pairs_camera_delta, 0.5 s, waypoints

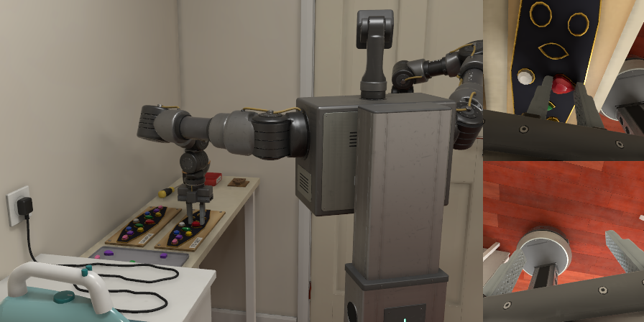R 558 -25 1927, 1 97 24, 98 -6 18, 110. L -153 202 1844, 2 97 24, 97 4 -23, 30. Base. Camera 679, -2 -97 -24

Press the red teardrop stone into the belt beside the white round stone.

R: position x=+0 y=+0 z=+0 | L: position x=+1 y=+19 z=+4 rotation rx=+0.1 ry=+0.0 rz=+0.0 grip=-30 | base forward=+0 left=+0 turn_left=+0.0
